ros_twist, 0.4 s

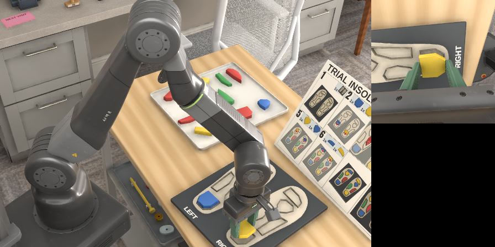R 305 -385 60, 0 0 -100, -98 19 0, 45. Base. Camera -363 -772 1102, 56 48 -68, 66 -75 1

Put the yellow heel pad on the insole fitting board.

twist: {linear: {x: 0.001, y: -0.002, z: -0.007}, angular: {x: 0.00, y: 0.00, z: 0.00}}
gripper: {position: 0.035}
cmd_vel: {linear: {x: 0.000, y: 0.000}, angular: {z: 0.000}}
